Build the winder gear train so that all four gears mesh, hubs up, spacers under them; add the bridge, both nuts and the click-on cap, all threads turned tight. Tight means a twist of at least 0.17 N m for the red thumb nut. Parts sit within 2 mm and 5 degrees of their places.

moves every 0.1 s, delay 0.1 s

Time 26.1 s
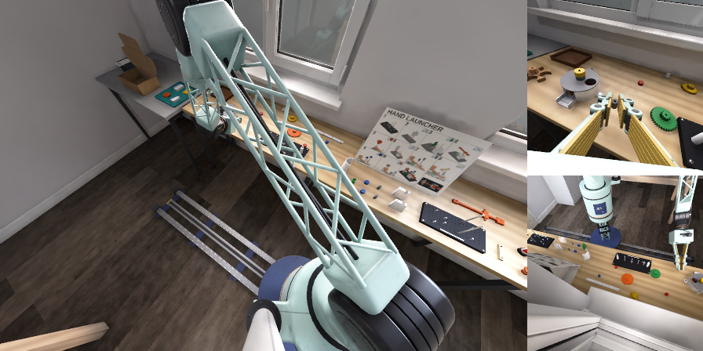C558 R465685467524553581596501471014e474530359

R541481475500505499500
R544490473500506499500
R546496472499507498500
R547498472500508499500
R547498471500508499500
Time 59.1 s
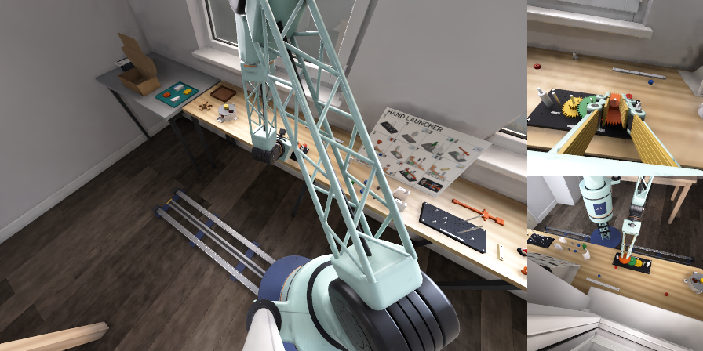C558 R545688418546557569583500444023e502523370

hold
hold
hold
R500501499500500500510
hold
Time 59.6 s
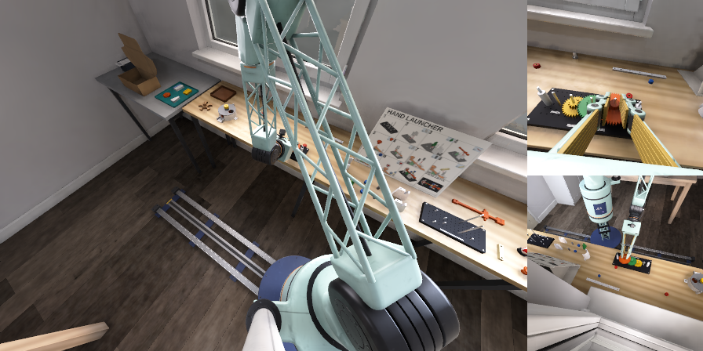C558 R545689418546557569583500444025e502523370

hold
hold
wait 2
R500491500
R499481502
R498472512500499500500
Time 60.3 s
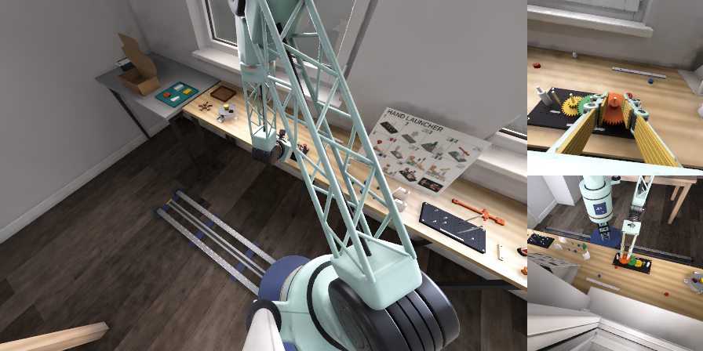C558 R545686418546556569583500445033e503520368

R497471526500498500503
R496481541500498500503
R494494550500498500503
R493503556500497500500
R494505556501496500500
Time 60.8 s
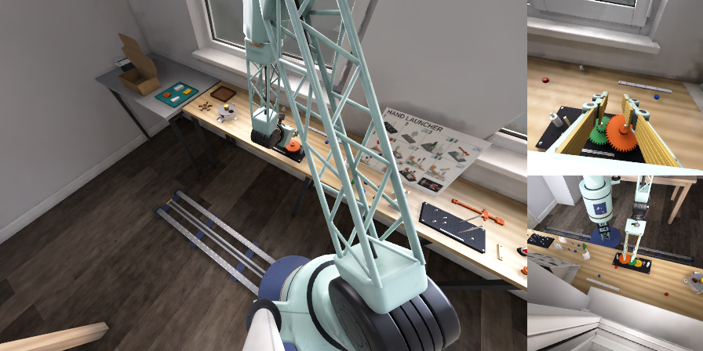C558 R543678437544557569585499447036e510513366

R493506555501495501500
R493507555501495501500
R494506555501495501500
R493506556501495501500
R493507555501495501500
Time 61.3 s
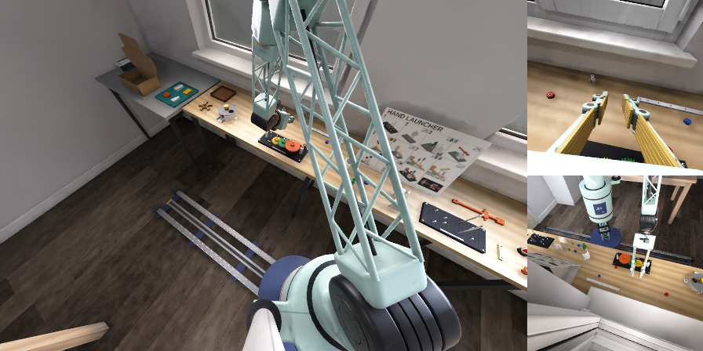C558 R539681466541557571587499451036e515521374

R493507555502495501500
R493506554502495501500
R493506552502495501500
R496509544501495501500
R499511533
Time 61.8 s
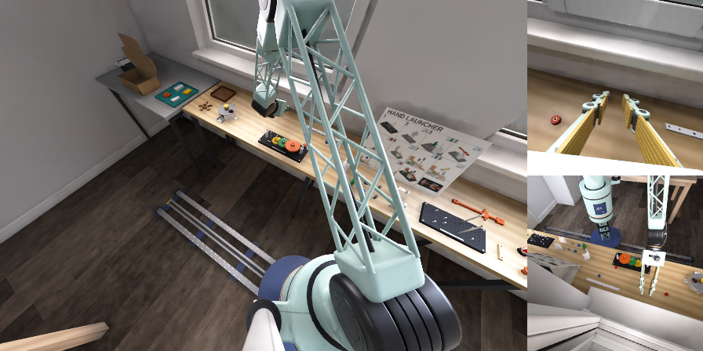C558 R536684495537557574590499456036e519532381

R501511520
R501510510
R501506503
R500503500501498500500
hold
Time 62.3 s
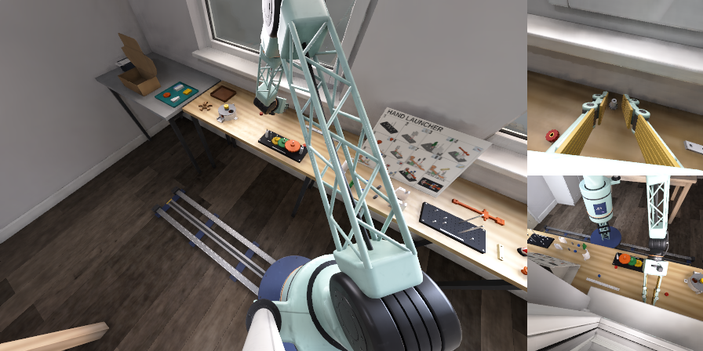C558 R536689503535556575591500458036e520538384

hold
hold
R501504503
R503509506
R505514510
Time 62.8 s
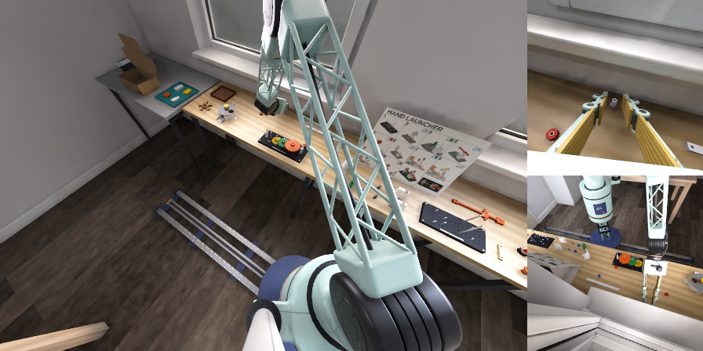C558 R536690503534556575591500459036e521540385

R505514511
R504514510
R504512508
R502507506
R501505503
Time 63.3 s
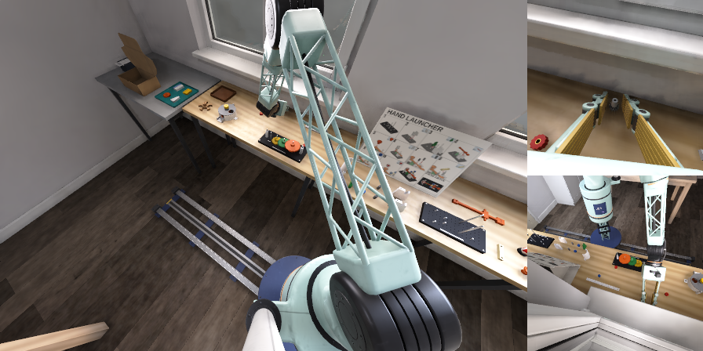C558 R539696508535556575591499458036e523547388

hold
hold
hold
R500500500500500500464
hold
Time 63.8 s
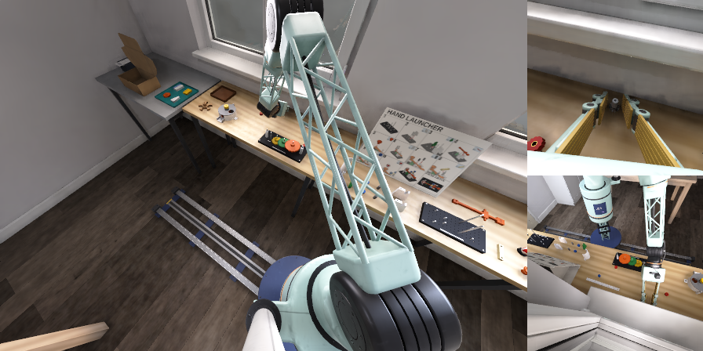C558 R539697509534556575591500459036e523547389

hold
hold
hold
hold
hold
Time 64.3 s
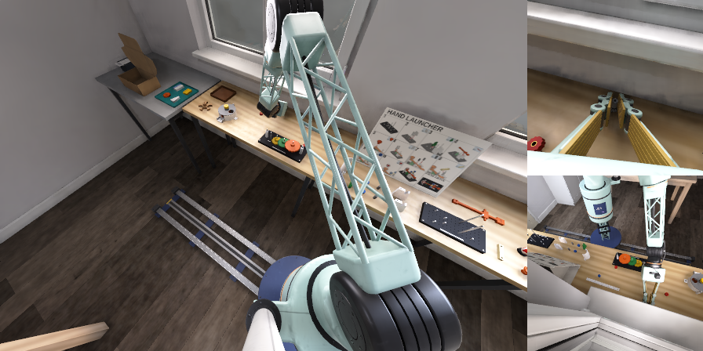C558 R539698509534556575591500459013e523547389

hold
R499495498
R496491494
R489492483
R481498473
R476500465
R474500461
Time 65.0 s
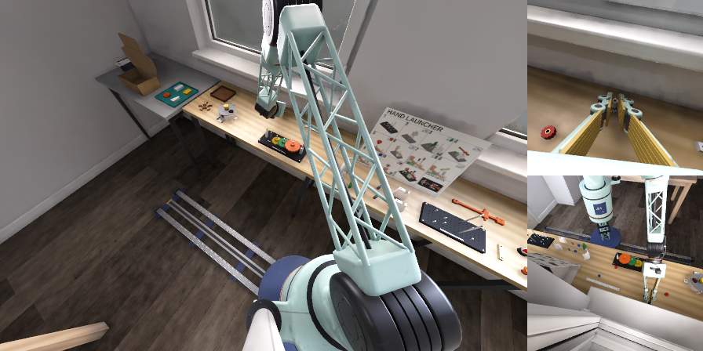C558 R533695500533556576591500459013e517541385

R475500462
R477501466
R482503473
R486504480
R493506489
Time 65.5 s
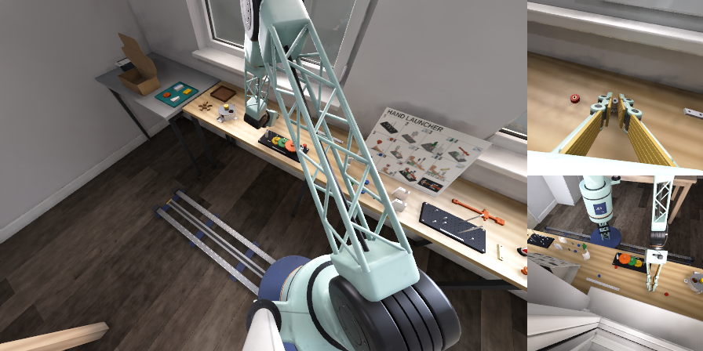C558 R521695483534556576591500459013e506538380

R498507496
R500505500
hold
hold
R500500500500500501516
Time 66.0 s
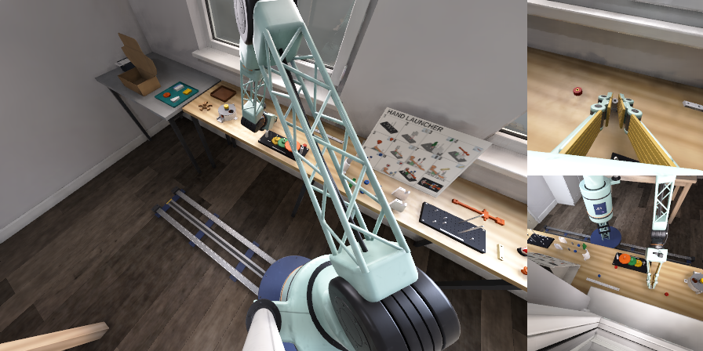C558 R520697481535556575591500459013e505539380

hold
hold
hold
hold
hold
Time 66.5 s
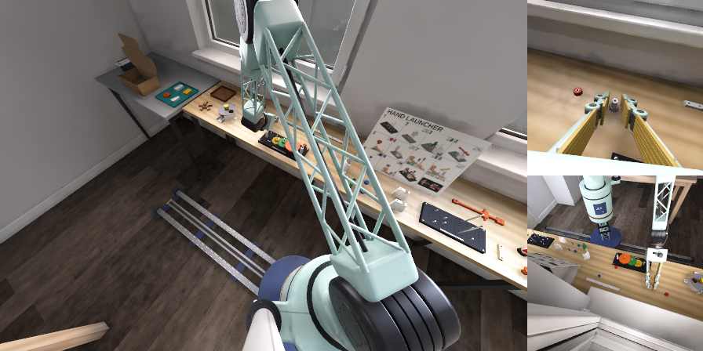C558 R520697481534556575591500458029e505539380

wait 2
R500493500500501500500
R500486500500503502500
R501483500499510506500
R502486501497516511506
R501488502496521515500
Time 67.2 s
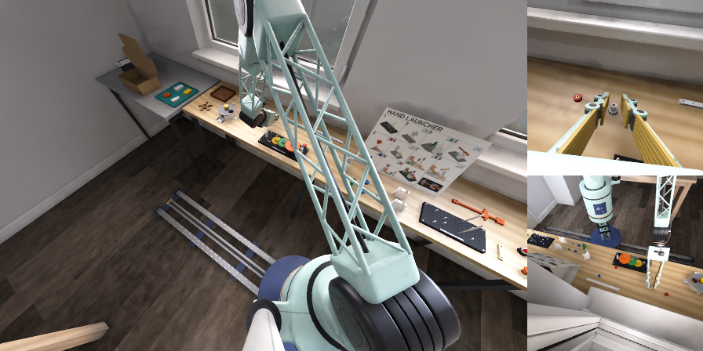C558 R520692481538560570585507447029e505533377

R501489501496523517500
R500492501497524518500
R500492502498524518500
R500493502498523519500
R500494501498523519500
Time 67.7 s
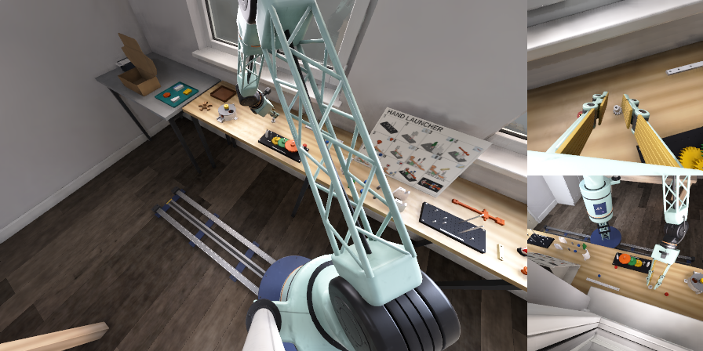C558 R521687482542576550549527417035e509527375

R501494501498523518500
R501494501497524518500
R502495501497524518500
R502495502496524518500
R502497501494525518500
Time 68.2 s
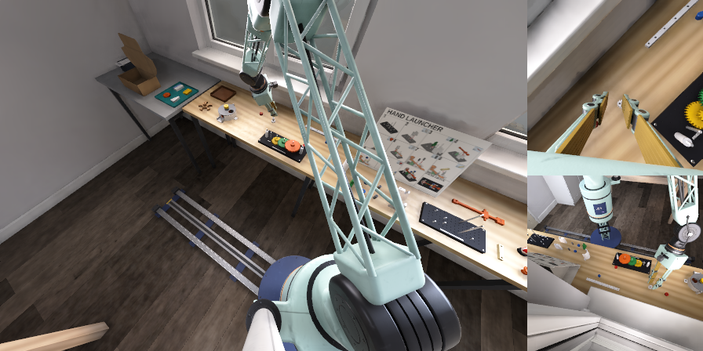C558 R521684483533590530498532405035e517525377

R502498501493525518500
R502500501492524519500
R501502501491522520500
R502506501490519519500
R501509500491514516500
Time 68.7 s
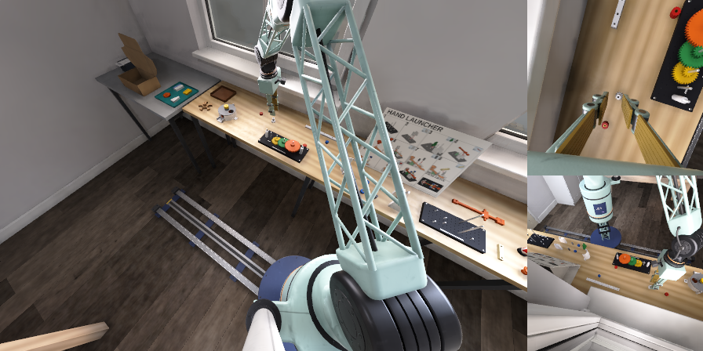C558 R521684483510599507451511413035e530531383

R501511500494508511500
R502511499496504506500
R501507499
R501503499
R501501499
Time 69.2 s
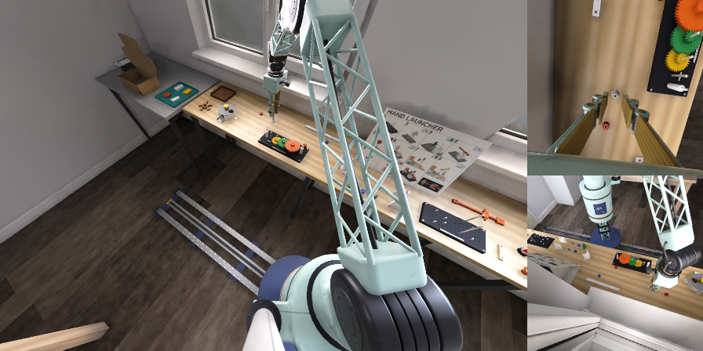C558 R521687483501600500444500417035e535537387

hold
hold
hold
R501508499
R501516499
R500522499
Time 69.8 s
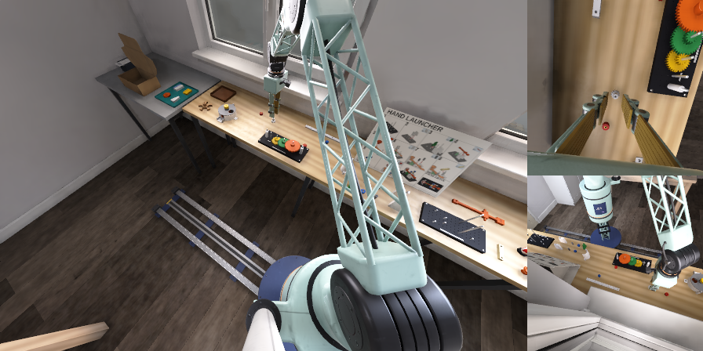C558 R521690483500600500444500417035e535539388

R500521500
R500515500
R500510500
R500504500
hold
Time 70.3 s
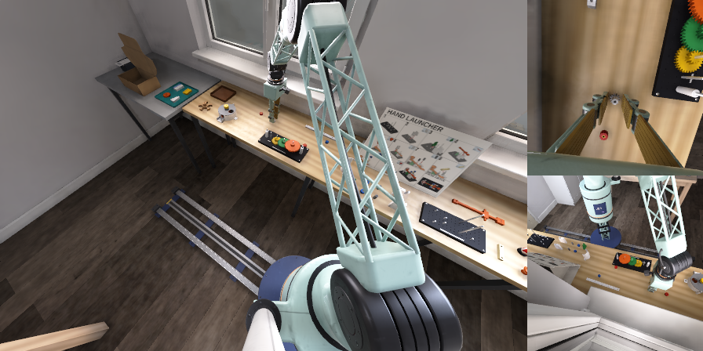C558 R521698483500600500444500417035e535543389

hold
hold
R500500500500500501465
hold
R500500500500500500500
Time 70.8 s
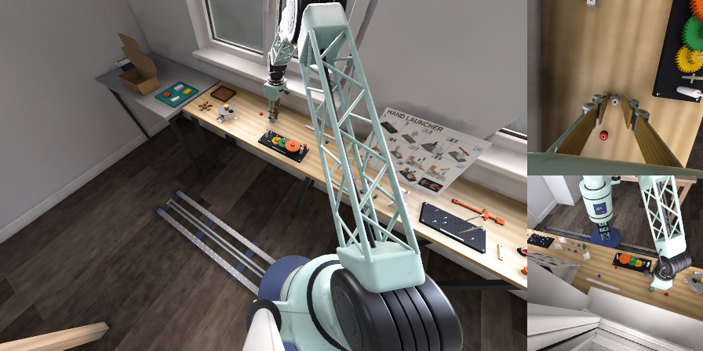C558 R521698483500600500444500417028e535543389

hold
hold
hold
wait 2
R500492499
R500484495500501500500
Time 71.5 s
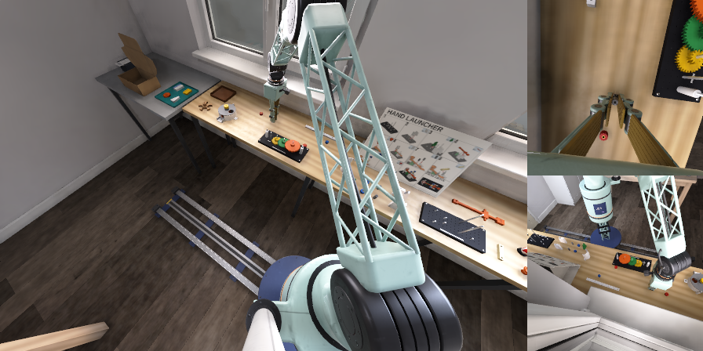C558 R521698483500600500444500417013e535542389

R498477482500503500500
R496477467499505500500
R494477456499507500500
R494478452499508500500
R494480451497508500500
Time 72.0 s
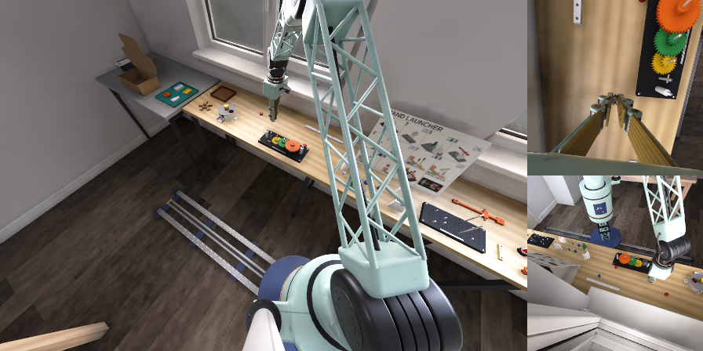C558 R519687468500600502437502422013e534521378

R493480452497507500500
R494482455496507499500
R495485459497507499500
R496492469497505500500
R497500477497503500500
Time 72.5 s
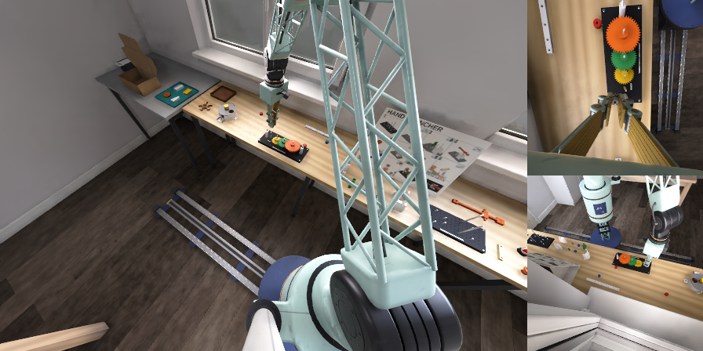C558 R516677445500600502427502432013e532504366

R498506488497502500500
R499508495
R500506499
hold
hold
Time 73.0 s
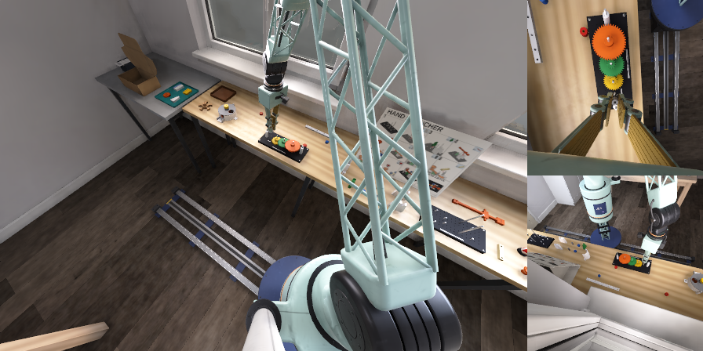C558 R516680440500600500426500433013e531504366

hold
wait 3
R500501500500498500500
R500501500500495500500
R500501500500493500500
R501501500500493500500
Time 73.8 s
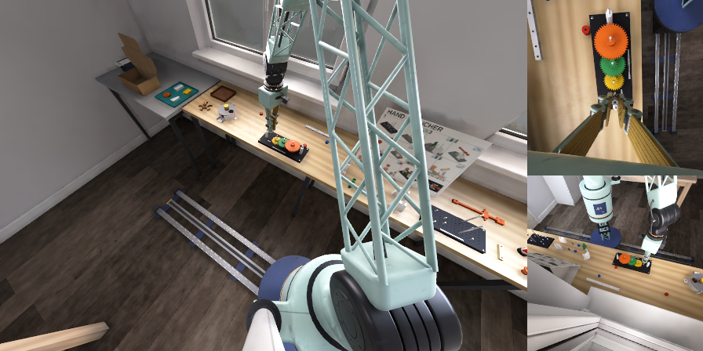C558 R516680440500600500430500429013e531505367

R501501500500493500500
R501501500500493500500
R500501500500494500500
R500504500
R500505500
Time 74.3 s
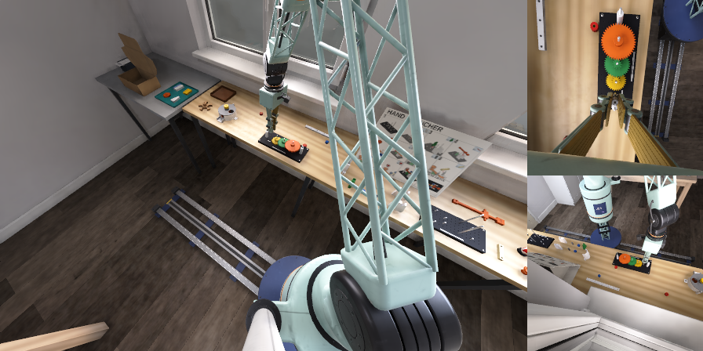C558 R516681440500600500438500422013e531505367

R500506500
R500505500
R500506500
R500506500
R500505500501500500500
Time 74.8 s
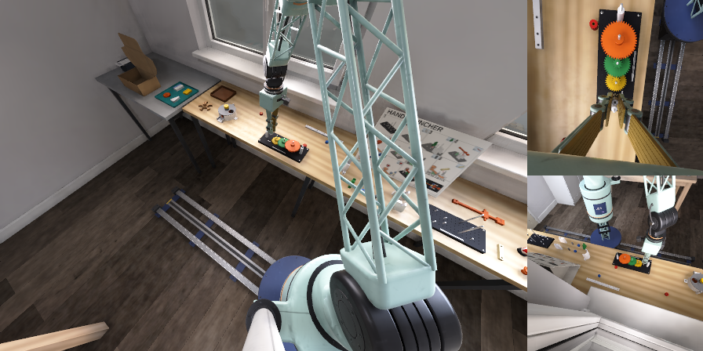C558 R516684440500600500438500422013e531507368

R500505500
R500505500
R500506500
R500505500
R501505500
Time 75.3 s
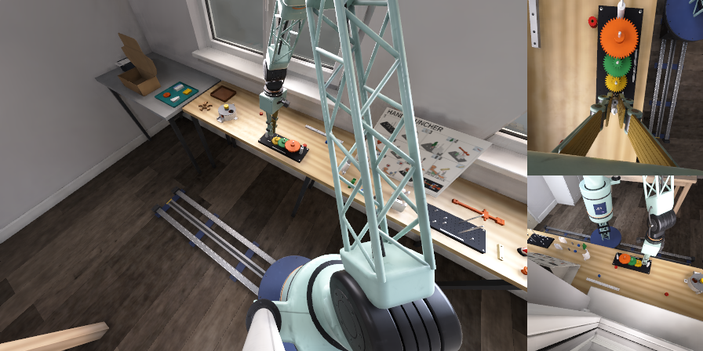C558 R516687440500600500438500422013e531509369

R500505500
R500506500
R500505500
R500506500
R500505500
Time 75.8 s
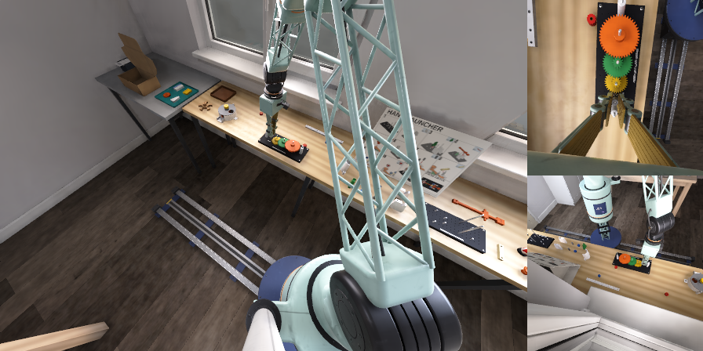C558 R516689440500600500438500422013e530510371

R500506500
R500505500
R500505500
R501505500
R500505500
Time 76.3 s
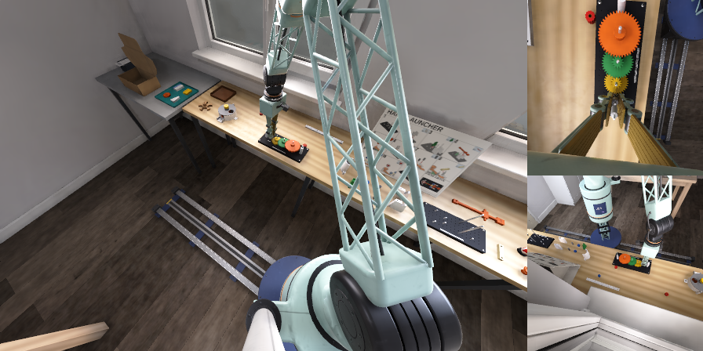C558 R516692440500600500438500422013e530512372

R500506500
R500505500
R500504500
hold
R500501500
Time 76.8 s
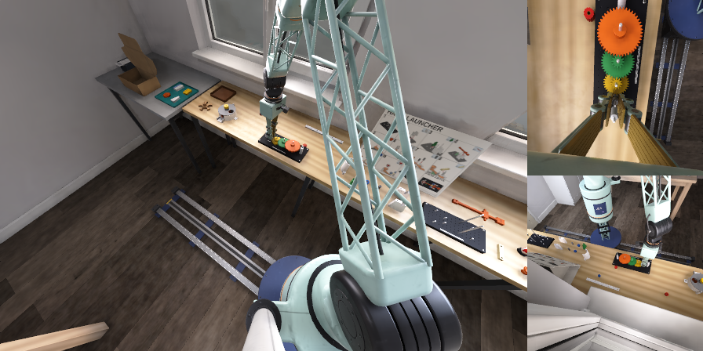C558 R516694440500600500438500422013e530514373

hold
hold
R500501500500500500511
hold
hold
hold
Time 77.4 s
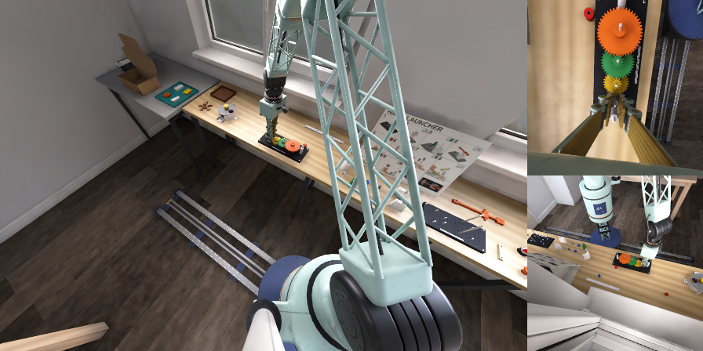C558 R516695440500600500438500422022e530514373

hold
hold
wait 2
R500492500
R501483500
R505469500
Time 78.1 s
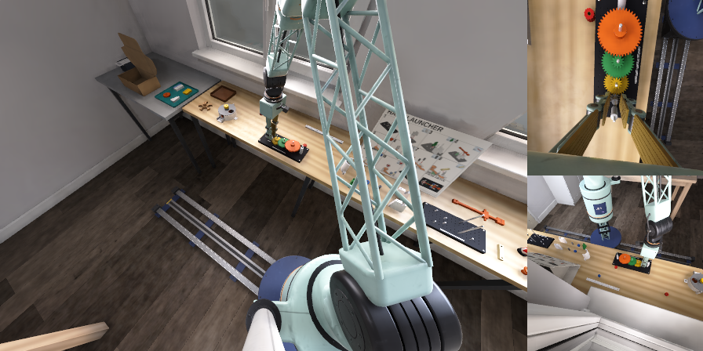C558 R516691440500600501438501422025e530512371

R512461501499500500514
R526462501
R539471502499499500500
R549483503
R551490503
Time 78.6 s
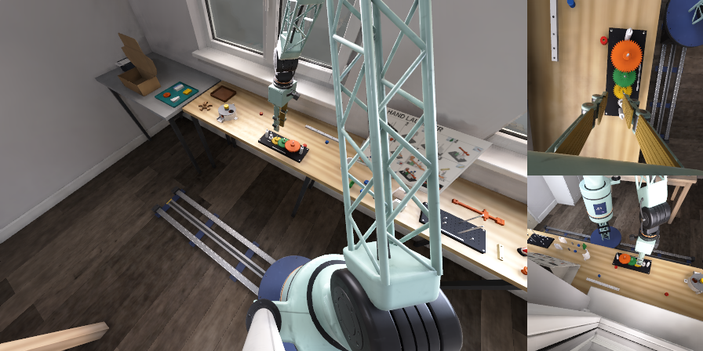C558 R532675441500600501439500421039e542500365

R552494504
R553495504500499499500
R553495504500499499500
R553496503
R553496503
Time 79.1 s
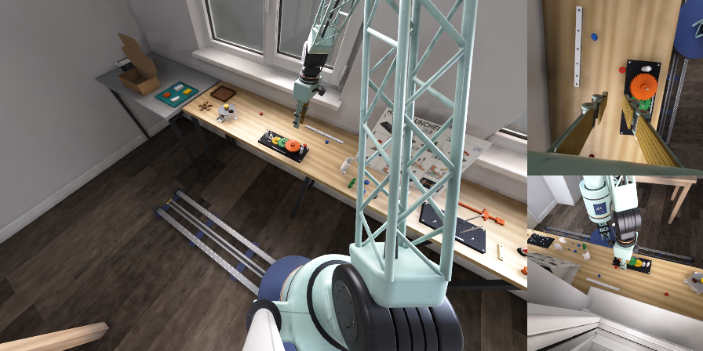C558 R560672443499600500439499420039e559499365

R552496503500499499500
R552496503
R552496503
R552496503
R552497503500499498500
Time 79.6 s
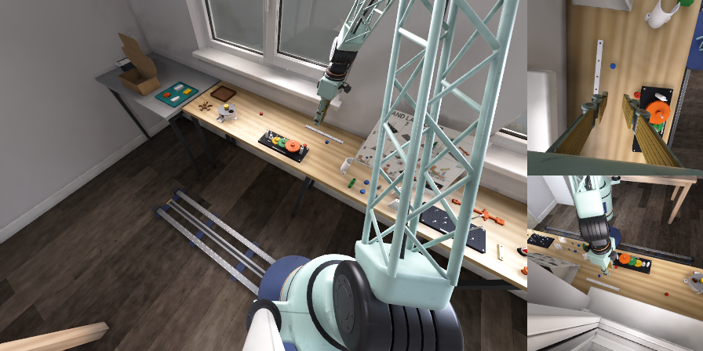C558 R587670444498600500440499420039e576500364

R551504503
R547514503
R536529502
R523538502
R511538501
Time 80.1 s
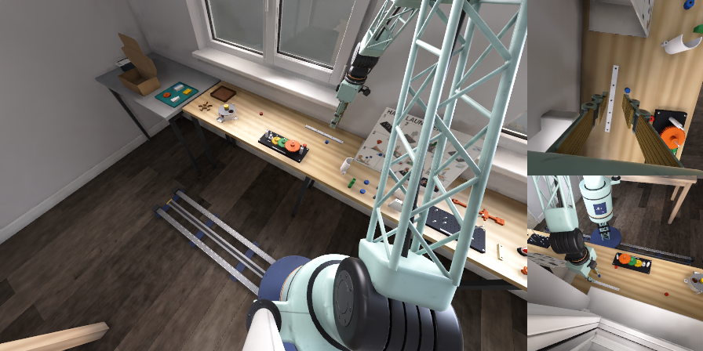C558 R609680446499600499441499419039e590509368

R504532500
R500522500
R499514500
R499506499
R499502500
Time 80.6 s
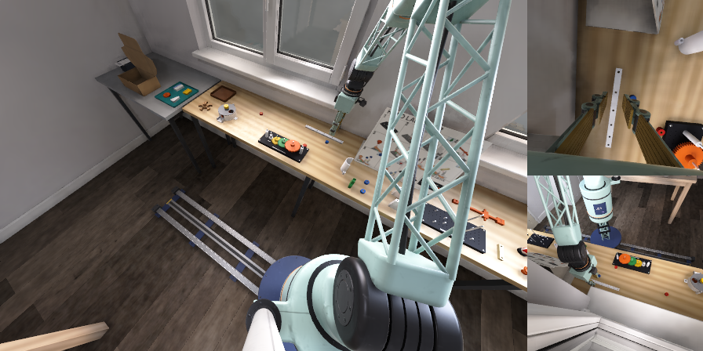C558 R610690446500600500441500419039e591515372

hold
hold
hold
R499507500
R499516499500499500500
R500522499
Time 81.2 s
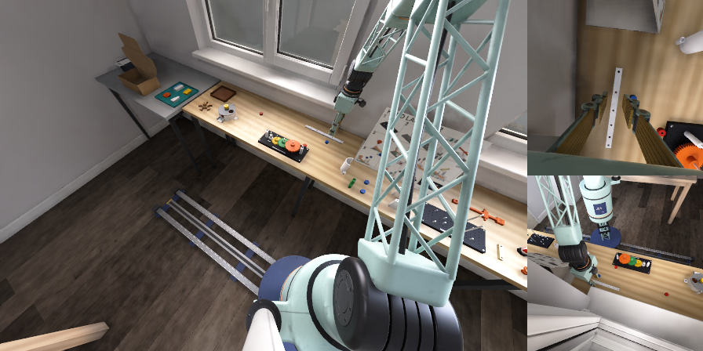C558 R610692446500600500441500419039e591517374

R500520500
R500515500
R500510500
R500504500
hold
